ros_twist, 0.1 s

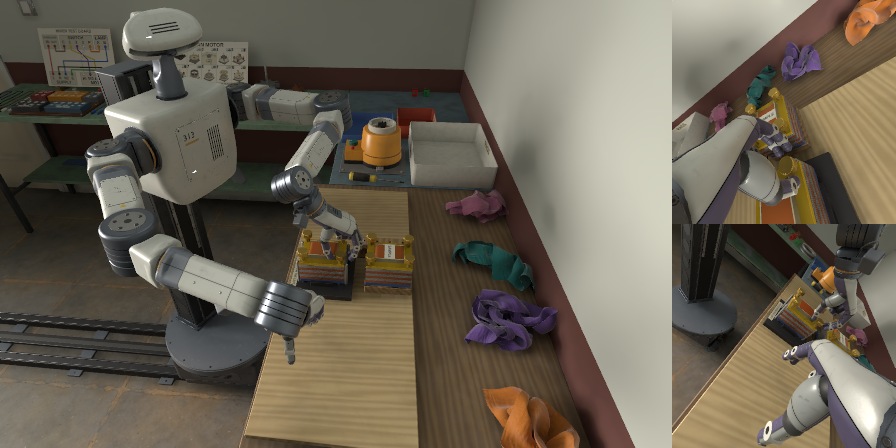R 628 -298 142, 0 1 -100, -41 91 0, 96, tips 15 -10 123, 24 103 125, 6 105 125, -10 40 66, -21 39 60. L 583 -44 132, 1 -1 -100, -84 -55 0, 34, tips 16 -22 124, 24 -72 126, 7 -71 125, -10 -40 66, -21 -40 59. Base. Camera 963 -698 807, -41 68 -61, 86 50 -2

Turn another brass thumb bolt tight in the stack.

right_twist: {linear: {x: 0.000, y: 0.000, z: 0.000}, angular: {x: 0.00, y: 0.00, z: 0.00}}
right_gripper: {position: 0.096}
right_thumb: {thumb_x: 0.000, thumb_y: 0.000, thumb_z: 0.000}
right_index: {index_x: 0.000, index_y: 0.000, index_z: 0.000}
right_middle: {middle_x: 0.000, middle_y: 0.000, middle_z: 0.000}
right_ring: {ring_x: 0.000, ring_y: 0.000, ring_z: 0.000}
right_little: {little_x: 0.000, little_y: 0.000, little_z: 0.000}
left_twist: {linear: {x: 0.000, y: 0.000, z: 0.000}, angular: {x: 0.01, y: 0.00, z: 2.03}}
left_gripper: {position: 0.034}
left_thumb: {thumb_x: 0.000, thumb_y: 0.000, thumb_z: 0.000}
left_index: {index_x: 0.000, index_y: 0.000, index_z: 0.000}
left_middle: {middle_x: 0.000, middle_y: 0.000, middle_z: 0.000}
left_ring: {ring_x: 0.000, ring_y: 0.000, ring_z: 0.000}
left_little: {little_x: 0.000, little_y: 0.000, little_z: 0.000}
cmd_vel: {linear: {x: 0.000, y: 0.000}, angular: {z: 0.00}}
